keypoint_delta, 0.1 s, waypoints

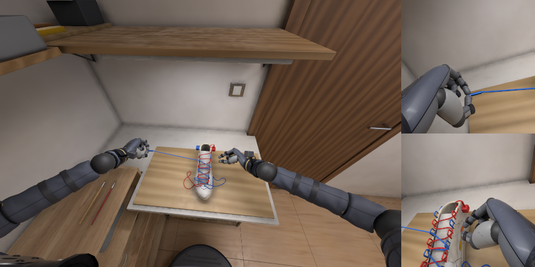R 103 562 387, -80 59 12, 17 3 98, 0, tips 14 38 124, 18 59 127, 6 44 69, -10 41 60, -21 40 55. L -264 536 420, 37 87 31, 8 30 -95, 0, tips 17 -37 107, 19 -52 108, 7 -44 68, -10 -42 60, -21 -41 54. Base. Camera 1560, 0 70 71, 100 0 0

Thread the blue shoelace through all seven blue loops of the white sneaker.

R500500500487498428512502571t500449498i497547496m500500505r500499506l500500503 L500500500500501496500499504t500497499i500503498m500500499r500500500l500500500 B500500500
